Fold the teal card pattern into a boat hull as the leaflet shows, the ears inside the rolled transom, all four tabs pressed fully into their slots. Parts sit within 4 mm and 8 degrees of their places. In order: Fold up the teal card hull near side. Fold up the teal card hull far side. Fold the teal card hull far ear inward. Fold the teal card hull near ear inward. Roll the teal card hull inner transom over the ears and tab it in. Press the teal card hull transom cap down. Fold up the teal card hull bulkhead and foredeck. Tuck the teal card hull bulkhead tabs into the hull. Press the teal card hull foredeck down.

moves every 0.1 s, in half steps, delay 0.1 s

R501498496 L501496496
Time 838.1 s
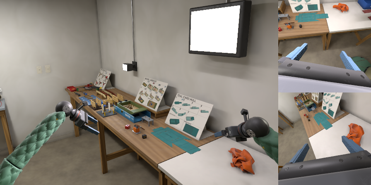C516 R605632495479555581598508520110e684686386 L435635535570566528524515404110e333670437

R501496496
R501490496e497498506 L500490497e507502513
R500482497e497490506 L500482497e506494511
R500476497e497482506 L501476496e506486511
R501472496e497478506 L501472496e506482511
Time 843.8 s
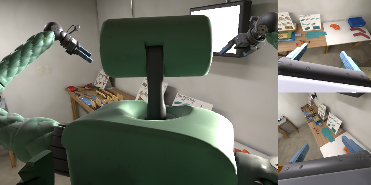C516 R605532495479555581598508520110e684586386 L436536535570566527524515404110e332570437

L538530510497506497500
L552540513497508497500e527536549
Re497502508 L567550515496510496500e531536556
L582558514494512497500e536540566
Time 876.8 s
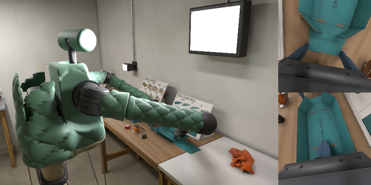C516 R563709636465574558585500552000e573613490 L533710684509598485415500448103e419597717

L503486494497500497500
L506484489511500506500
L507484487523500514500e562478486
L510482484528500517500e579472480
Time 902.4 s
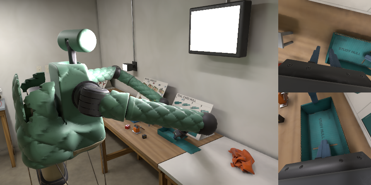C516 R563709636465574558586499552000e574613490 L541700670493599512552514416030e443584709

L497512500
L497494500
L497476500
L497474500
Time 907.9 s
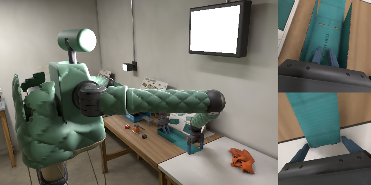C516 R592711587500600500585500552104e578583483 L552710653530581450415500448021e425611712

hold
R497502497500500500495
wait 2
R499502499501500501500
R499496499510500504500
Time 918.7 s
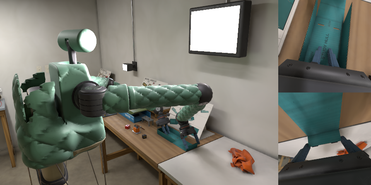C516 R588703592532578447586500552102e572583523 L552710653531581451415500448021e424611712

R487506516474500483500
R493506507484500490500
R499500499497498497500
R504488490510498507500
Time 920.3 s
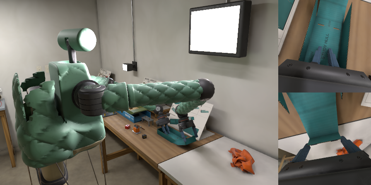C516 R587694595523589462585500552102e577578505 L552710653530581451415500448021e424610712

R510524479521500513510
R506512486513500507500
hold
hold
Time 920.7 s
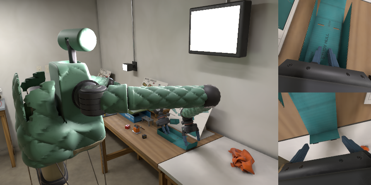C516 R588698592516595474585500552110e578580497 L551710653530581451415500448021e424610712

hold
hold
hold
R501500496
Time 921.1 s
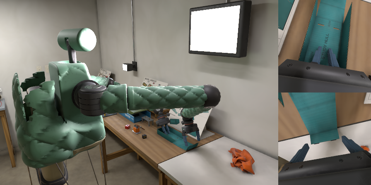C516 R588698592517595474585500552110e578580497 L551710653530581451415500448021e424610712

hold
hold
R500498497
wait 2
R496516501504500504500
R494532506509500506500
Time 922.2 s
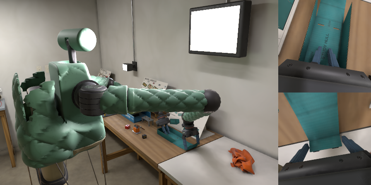C516 R588707593511598481585500552110e577588495 L551710653530581451415500448021e424610712

R494520503507500504500
R497506500
hold
R499498499500500500497
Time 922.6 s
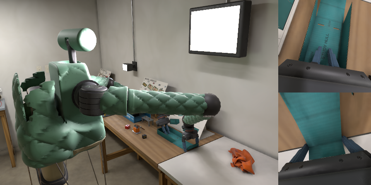C516 R587711594509598485585500552110e577591494 L551710653530581451415500448021e424610712

hold
hold
R500498497500500500497
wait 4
R499492499499500499500
R493460507486500492500e497476548
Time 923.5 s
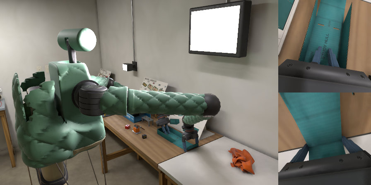C516 R587711594509598485585500552107e577590494 L551710653530581451415500448021e424611712

R486424520476500485500e495454579
R473406541477500486500e490448583
R463406557483500489508
R458414565
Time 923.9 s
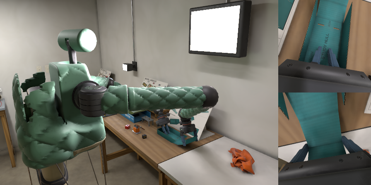C516 R584695599518594470586500552107e576578508 L551710653530582451415500448021e424610712

R454424572501500499500
R449438579513498507500
R445454584521500513500
R445474584530500518500
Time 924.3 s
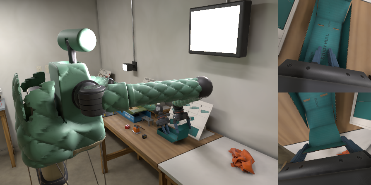C516 R574681616517595473585500552107e574574517 L551710653530581451415500448021e424611712

R449496577533500521500e497536511
R461514560535502521500
R475530540535502521500
R485542521535502521500
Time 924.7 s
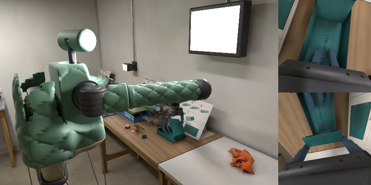C516 R564681631503600495585500552107e575582515 L551710653530581451415500448021e424611712

R493548507534502520500
R501554496534502520500
R506560489531502517500
R508554486525502511500
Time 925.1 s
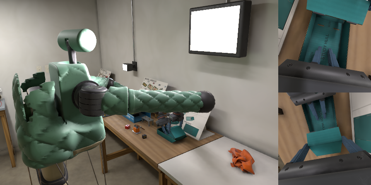C516 R563692633487597518585501552107e576597502 L551710653530581451415500448021e424611712

R507546487520502508500
R504526490
R501508496
hold
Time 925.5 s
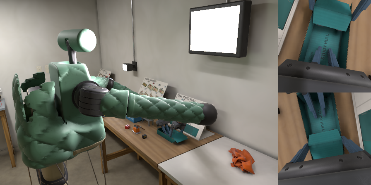C516 R564700631482594529585501552107e575604496 L551710653530582451415500448021e424611712

hold
R508462483
R521428465
R534420443e510460448
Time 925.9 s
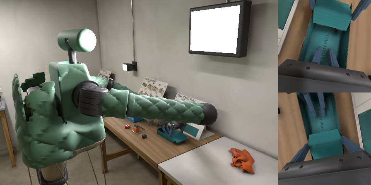C516 R565697630482594529586500552107e576602494 L551710653530581450415500448021e424611712

R535438436500498503510e507468448
R523464458e503488472
R510480482
R501466493499500501500
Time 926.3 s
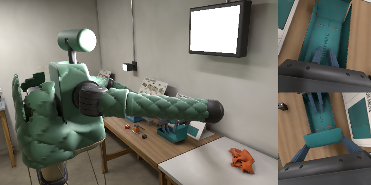C516 R572684620482594530586500551110e577594482 L551710653530582451415500448021e424611712

R506444489500504503500
R508452480503512508500
R513476473506520517500
R515494470507524521500
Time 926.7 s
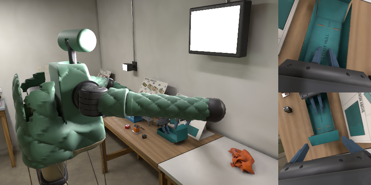C516 R573676617481593532588502548110e578591477 L551710653530581451415500448021e424611712

R517500472510526521500
R513504476510528521500
R508506480509528523500
R506506486509528523500
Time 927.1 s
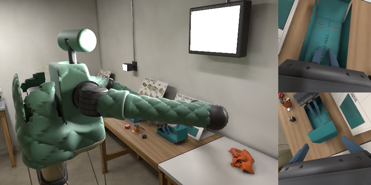C516 R577676611473586543595516528110e576598464 L551710653530582451415500448021e424611712

R506506489509528523500
R503508489510526521500e491528480
R503508492510528521500
R503508492509528523500
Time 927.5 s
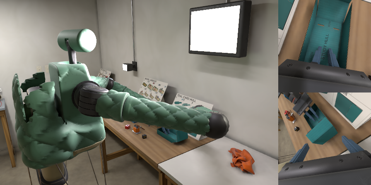C516 R578678609469578555595531509110e573602457 L551710653530582451415500448021e424611712

R501508493509528523500
R501510493509528520500
R503508494510528521500
R501508496509528523500
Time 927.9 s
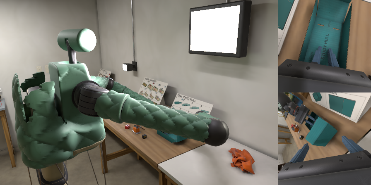C516 R579680607470569566588546492110e571608450 L551710653530582451415500448021e424611712

R500510497509528523500
R501510499510528521500
R503508500510528521500
R501508501509528520500
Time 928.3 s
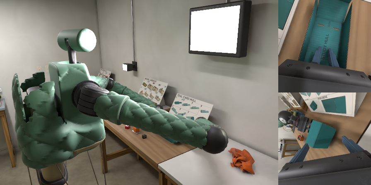C516 R579683607474560575578559480110e569612447 L551710653530582451415500448021e424611712

R500510503507526521500
R499508507509526523500
R500508508510528521500
R499508510509528520500
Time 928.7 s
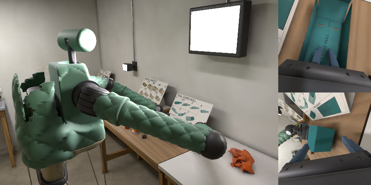C516 R580685608482550585559574468110e566617443 L551710653530582451415500448021e424611712

R499508513510528521500
R499508516510528521500
R497510517509528523500
R499506518507528521500
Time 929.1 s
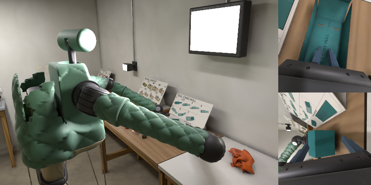C516 R580688610492543590541584464110e566619444 L551710653530582451415500448021e424611712

R497508517507526518500
R497502511506516511500
hold
hold
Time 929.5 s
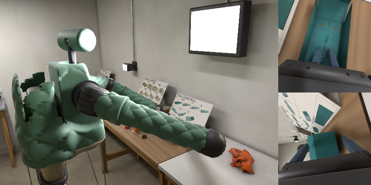C516 R580690614502538593523590463110e568616448 L551710653530582451415500448021e424611712

hold
hold
R496496501
R494494503
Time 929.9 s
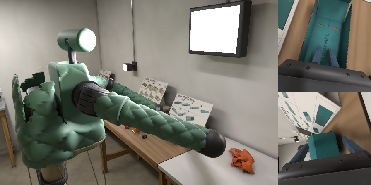C516 R580689614502538593523590463110e568616448 L551710653530582451415500448021e424611712

hold
hold
hold
R492500506504500504500
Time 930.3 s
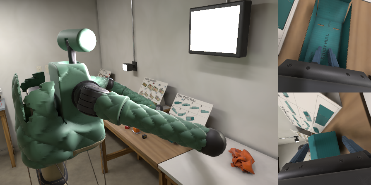C516 R580689614502538593523590463110e568615448 L551710653530582451415500448021e424611712

R489502509510500507500
R489504506513500507500
R492500503514500508500e442618485
R490502504516500510500
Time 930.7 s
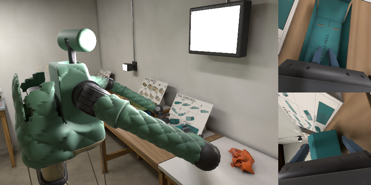C516 R578690616500531595519593469110e562629445 L551710653530582451415500448021e424611712

R489504509517502508500
R486506511518502510500
R489504517518500510500e435602520
R492506525513500507500e456574535
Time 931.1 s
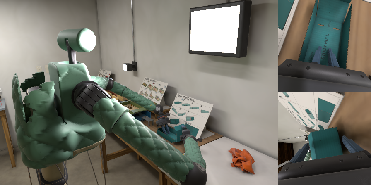C516 R576691617499520598511597481110e549652443 L551710653530582451415500448021e424611712

R492504531
R489506525499502499500
R490504518491500494497
R492504511486500492500
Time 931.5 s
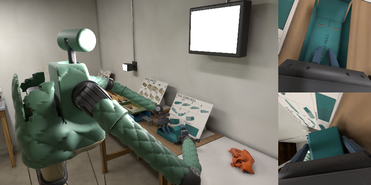C516 R574693623499517598510598483110e544660448 L551710653530582451415500448021e424611712

R493504507483500489500e569412527
R494504506483500489497e571402534
R496502504484500490500
R496500504484500493497
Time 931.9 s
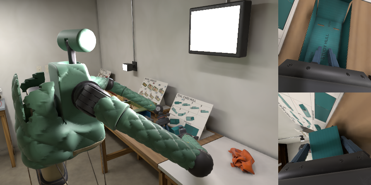C516 R573695625501530596518594471104e561636454 L551710653530582451415500448021e424611712

R496502504483500492500
R496504504484498490497
R496506501483498489500
R496508501480500489497e537394579
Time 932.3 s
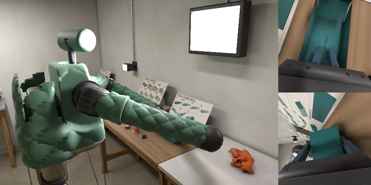C516 R572696626503540591525588460098e573612465 L551710653530582451415500448021e424611712

R496506504479500487500e531388590
R496510504476500487497e523392602
R497510503473500485500e514390610
R499512501473500485497e505394615
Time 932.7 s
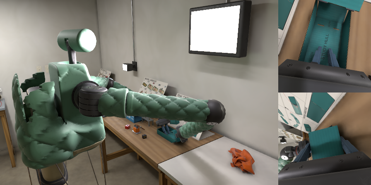C516 R572699627508555583533578446092e578587484 L551710653530582451415500448021e424611712

R497510500475500486500e495404616 Le516516490
R497508500480500489497
R497504500489500494500
R499500499496500499497
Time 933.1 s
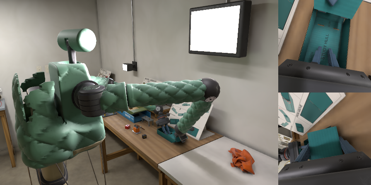C516 R572701627513565575539567436087e577571500 L551710653530581450415500448021e424611712

hold
hold
R497498500
hold
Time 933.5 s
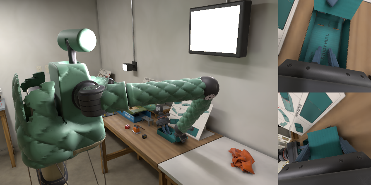C516 R572701627513565575539566436086e577571501 L551710653530582451415500448021e424611712

hold
hold
R494500503490500493500e490478550
R493500507479500487500e478444593
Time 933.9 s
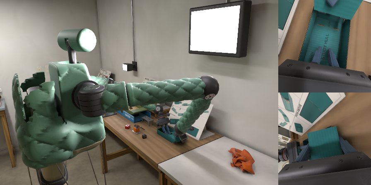C516 R572701627514566574539565435086e577570502 L551710653530581451415500448021e424611712

R492498511476500485500e472446599
R493502510474498483500e475468579
R496506507474498483500e482490558
R497506503476498485500e486502545
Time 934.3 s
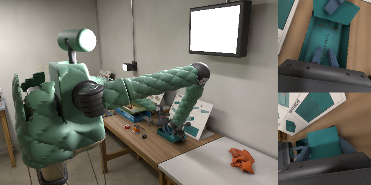C516 R571701628524578558546543423086e571556522 L551710653531581450415500448021e424611712

R499510501476498485500e485508550
R500512500476498485500e483510551
R499512501476498485500e482510552
R500510500477498486500e482512550
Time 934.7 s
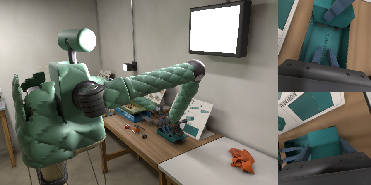C516 R571704628533585542550522416086e567554532 L551710653530581451415500448021e424611712

R499506501486498492500e487512535
hold
hold
R500502500
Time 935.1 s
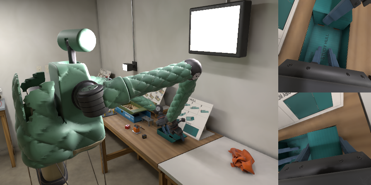C516 R571704628537586536551513415086e566554535 L551710653530581451415500448021e424611712

hold
hold
hold
R497500503491498494500e489510528
R496500504480498489500e479510550
